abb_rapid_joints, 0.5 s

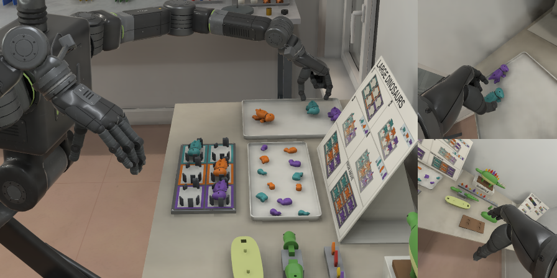R joints 105 90 -58 121 -87 94 -149, 356 -397 312, 0 0 -100, 100 0 0, 96, tips 15 -12 123, 21 106 124, 4 106 125, -13 107 122, -28 104 102. L joints 84 61 -83 69 69 -52 29, 619 487 65, 0 0 -100, -97 -24 0, 33, tips 15 -14 124, 15 -80 126, 6 -43 74, -10 -40 66, -22 -40 59. Torso joints 239. Base. Camera 779 -1266 827, -24 86 -46, 97 25 -4
T_ROB_R: MoveAbsJ [105.0,90.1,-58.1,121.0,-87.4,94.1,-148.9], vmax, fine, tool0;
T_ROB_R: g_MoveTo 96.0;
T_ROB_R: Set_thumb [15.0,-12.0,123.1];
T_ROB_R: Set_index [21.1,105.6,124.2];
T_ROB_R: Set_middle [4.0,106.3,125.3];
T_ROB_R: Set_ring [-12.5,106.7,121.6];
T_ROB_R: Set_little [-28.1,104.4,102.2];
T_ROB_L: MoveAbsJ [84.3,60.7,-83.0,68.9,69.1,-51.7,28.6], vmax, fine, tool0;
T_ROB_L: g_MoveTo 32.6;
T_ROB_L: Set_thumb [15.3,-13.9,124.4];
T_ROB_L: Set_index [14.8,-79.5,125.7];
T_ROB_L: Set_middle [6.1,-43.4,73.8];
T_ROB_L: Set_ring [-10.0,-40.4,65.8];
T_ROB_L: Set_little [-21.8,-39.5,59.3];
Set_torso [238.6];
Set_base [0.0,0.0,0.0];

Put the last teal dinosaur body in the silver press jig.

T_ROB_L: MoveAbsJ [81.8,60.1,-83.2,68.3,68.1,-49.2,29.7], vmax, fine, tool0;
T_ROB_L: g_MoveTo 21.5;
T_ROB_L: Set_thumb [15.4,-21.2,124.5];
T_ROB_L: Set_index [14.8,-70.1,125.8];
T_ROB_L: Set_middle [6.6,-43.6,73.8];
T_ROB_L: Set_ring [-10.0,-40.4,66.0];
T_ROB_L: Set_little [-21.5,-39.4,58.5];
Set_base [0.0,-0.1,0.0];
